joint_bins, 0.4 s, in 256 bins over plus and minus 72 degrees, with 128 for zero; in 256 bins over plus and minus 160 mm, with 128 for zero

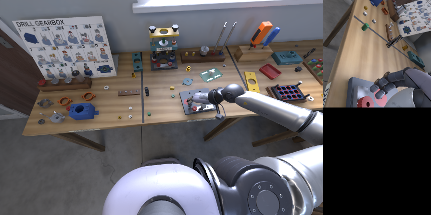R joints 106 88 52 124 96 37 150, 385 -205 46, 0 0 -100, 55 83 0, 36, tips 12 15 105, 20 64 105, 5 63 105, -8 34 55. Torso joints 808. Base. Head -6 63. Camera 113 -9 610, 45 -4 -89, -10 -99 0

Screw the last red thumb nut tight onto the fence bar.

131 108 132 130 130 127 139 119 128 128 128 128 128 128 128 128 128 128 128 128 128 128 128 128 128 128
